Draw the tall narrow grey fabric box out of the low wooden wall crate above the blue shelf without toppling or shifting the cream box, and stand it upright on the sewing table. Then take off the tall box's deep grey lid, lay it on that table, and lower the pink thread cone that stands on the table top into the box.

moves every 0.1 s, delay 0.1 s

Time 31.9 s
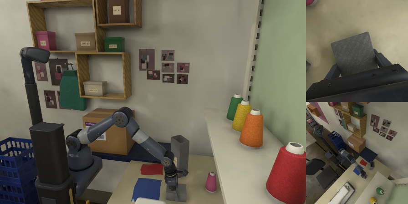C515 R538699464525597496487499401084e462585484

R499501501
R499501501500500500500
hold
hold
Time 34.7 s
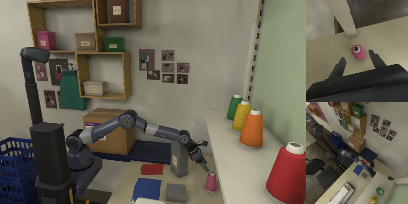C515 R583665480560580493488500401068e467592494

R499499500
R500501500
R505508500
R510516500500500501500
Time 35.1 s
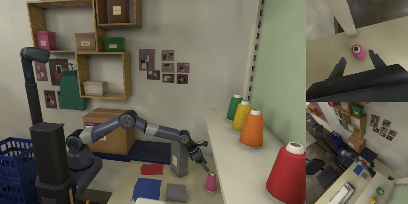C515 R584665480560580493488499401068e468593494

R513521500
R514520499500500501488
R511516499
R507512499
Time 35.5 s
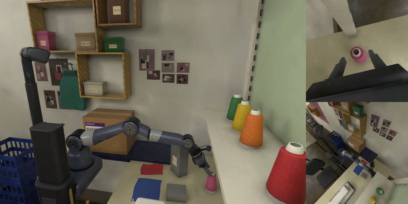C515 R589673480558581493488499401063e473606494

R503504500
hold
R500499500
R499500500500500500470
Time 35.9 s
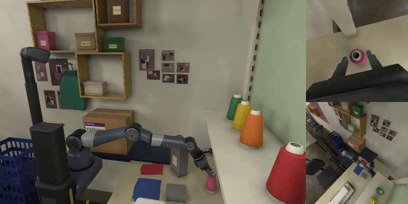C515 R591676479558581493488499401056e474613494

hold
hold
hold
hold
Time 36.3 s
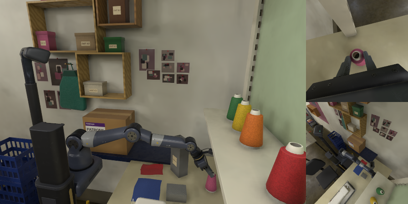C515 R591677479558581493488499401037e474613494

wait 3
R498492500
R494485500
R484484500
R472489499
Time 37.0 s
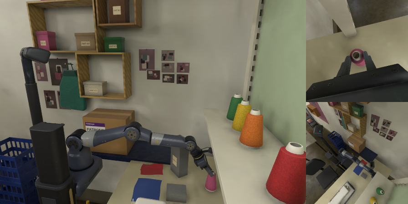C515 R590674479558581493488499401037e473609494

R465493499
R464498499
R471506499
R479511499
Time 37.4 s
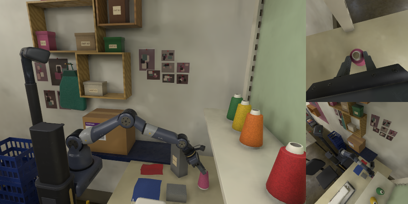C515 R577671479558581493488499401037e466589494

R489512500
R495510501500500500521
R499506501
hold
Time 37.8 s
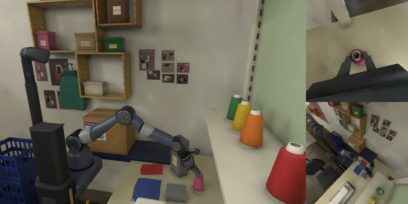C515 R572676478558581493488499401040e464586493

hold
hold
R499499500501500504500
R499499500501500508500
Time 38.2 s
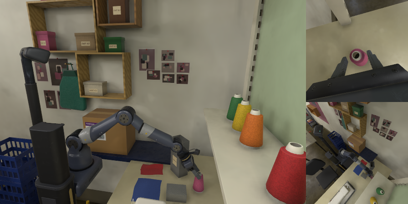C515 R572677478558581493488499401058e464586493

R499499500501500512500
R499498501502501515500
R499498500502501516500
R499499500502501515500
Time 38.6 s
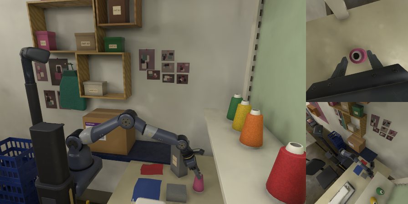C515 R572677478543590494488500401058e468593493

R499499500502501512500
R498499501501500508500
R498499501500500504500
hold
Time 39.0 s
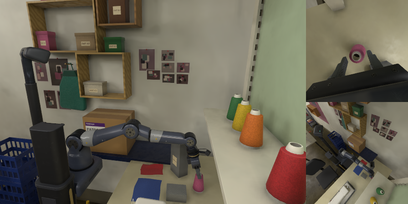C515 R572677478527596496487500401058e473607492

hold
R499499500500500499468
hold
R499498500500500500500
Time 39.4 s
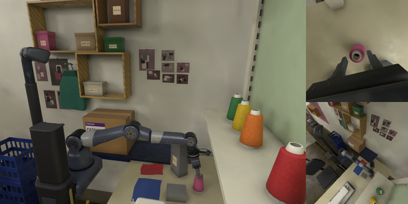C515 R572677478526597496487499401054e473609492

hold
R499500500
hold
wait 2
R498492502
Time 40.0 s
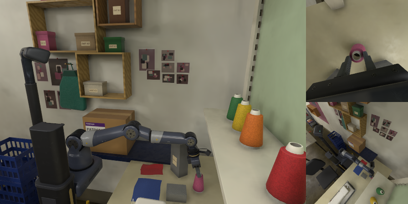C515 R572676478526597496487499401036e473609492

R496483504
R494469507500498499500
R492460509500496499500
R491453511500494498500
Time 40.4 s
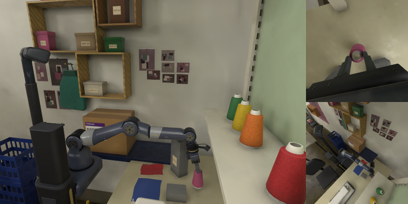C515 R570667480526596497489500401036e471603493

R491452513500492497500
R490451514500490497500
R490451515500489497500
R489450515500488497500
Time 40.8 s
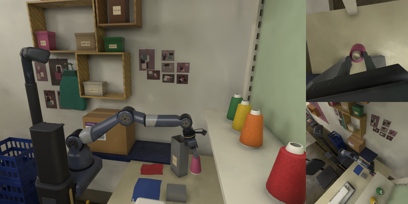C515 R567647486530595500502500400036e465587495

R489450515500488496500
R489451515500488496500
R489452515501488497500
R489453516501488497500
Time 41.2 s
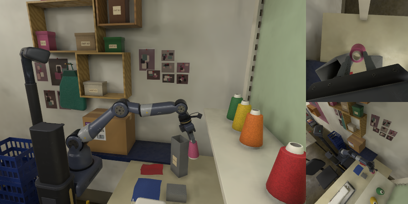C515 R562626492535594506520499402036e458576497

R486454519501488496500
R480463527501489496500
R474475534501490497500
R473489537501491498500
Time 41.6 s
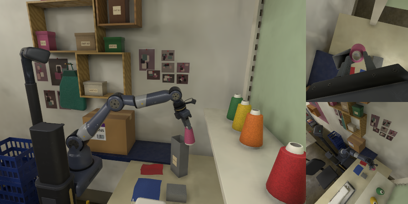C515 R555608502538591514537499407036e451567499

R474498534501493498500
R479502527501496499500
R485501518501498500500
R493501509
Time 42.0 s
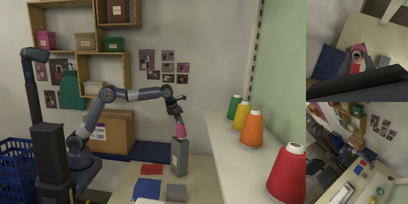C515 R546608515538590519544499410036e438557504

hold
R499499500
hold
R499499500500500499500
R499503501
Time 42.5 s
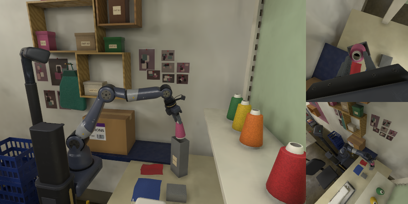C515 R545608517538591519545500411036e437556505

R500506502
R500507502
R499507501
R496505499
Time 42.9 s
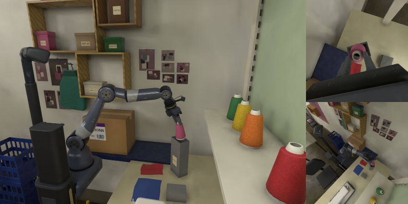C515 R545611517539590519545500411036e437556505

R494502497
R495503498
R499506500499500501500
R502509502498500503500
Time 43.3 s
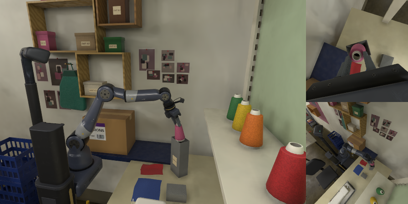C515 R544613516539590519545500411036e436555505

R505512503498500504500
R506516503498500505500
R507520504497500507500
R508523504496500508500
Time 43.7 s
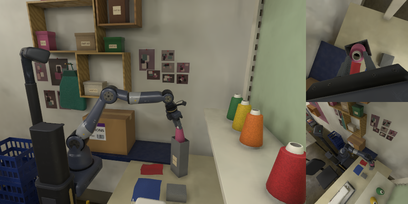C515 R546618517533593516545500411036e441559506

R508527504496500508500
R506529504497500506500
R504530503498500504500
R501530501
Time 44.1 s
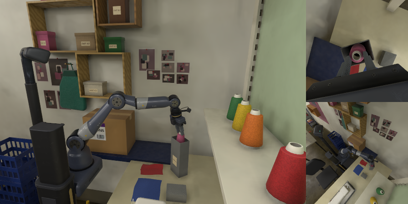C515 R549630519522597511545500411036e451568508

R500531500
R499530500
R499530500499500500500
R499526500
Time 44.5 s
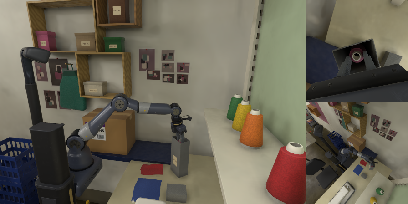C515 R550645520521597510545500411036e454571508

R499523500500500500500
R499517499
R499512499
R499504500
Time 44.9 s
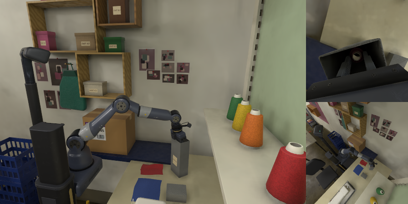C515 R550655519520597510545500411036e456573509

hold
hold
R499499500500500500510
R499499500500500500509
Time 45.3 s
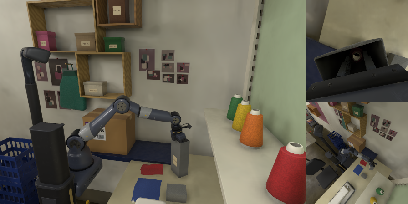C515 R550657519520597510545500411036e456574509

hold
hold
R498498500
R497491499
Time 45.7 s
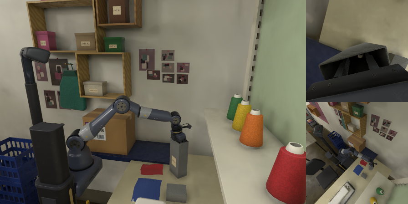C515 R550657519520597510545500411045e456574509

R495482498
R492469497
R490460497
R492455497
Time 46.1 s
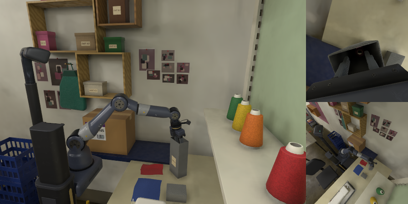C515 R548647518521597510545500411045e454570508

R496455499
R503459503499500501500
R509462506499500502500
R510472506
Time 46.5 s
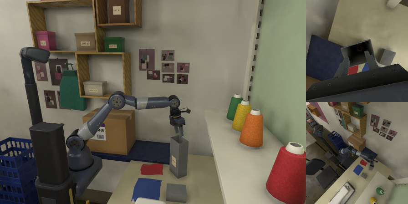C515 R548628519520598509545499411045e450567508

R507481504
R503490502
hold
hold
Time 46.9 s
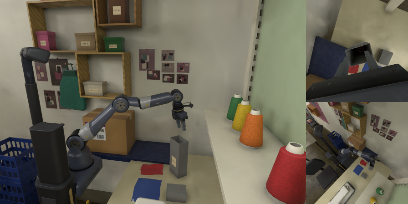C515 R551621520519598509545500411045e455572509

hold
hold
hold
hold
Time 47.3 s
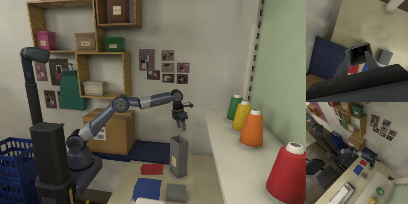C515 R551621520519598509545500411045e455572509

hold
hold
hold
hold
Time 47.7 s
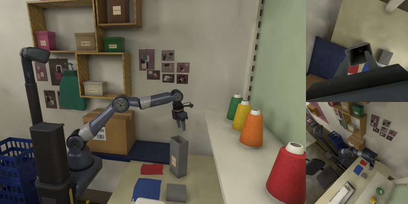C515 R551621520519598509545500411045e455572509

done
